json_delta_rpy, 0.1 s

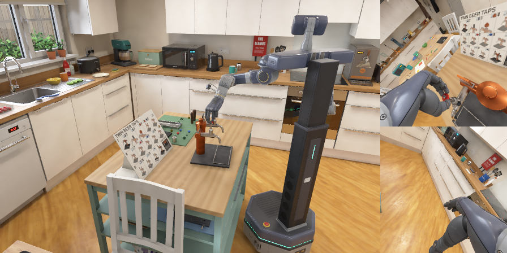R 330 -405 255, 0 0 -100, 100 0 0, 96, tips 15 -12 123, 21 106 124, 4 106 125, -13 107 122, -28 104 102. L 54 589 279, 0 1 -100, 50 -87 -1, 13, tips 15 -30 124, 24 -58 125, 6 -59 126, -10 -43 56, -22 -42 51. Base. Camera -1194 1183 877, 85 -32 -42, -35 -94 0

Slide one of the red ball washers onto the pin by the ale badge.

{"left": {"position": {"x": 0.1, "y": 0.1, "z": -7.3}, "grip": 0.00}}
